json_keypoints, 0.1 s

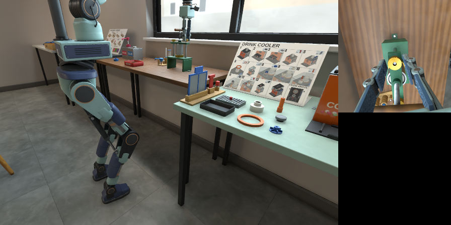R 633 -57 1001, 1 0 -100, -95 -32 -1, 38. Base. Camera -204 -1029 1036, 53 74 -42, 81 -58 0
{"arm": {"points": [632.0, -57.4, 1120.8, 661.0, -48.2, 1001.2, 605.9, -66.5, 1000.5]}, "base": [0.0, 0.0, 0.000]}

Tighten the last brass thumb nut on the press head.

{"arm": {"points": [632.0, -57.9, 1120.8, 657.2, -40.6, 1001.2, 609.8, -74.2, 1000.5]}}
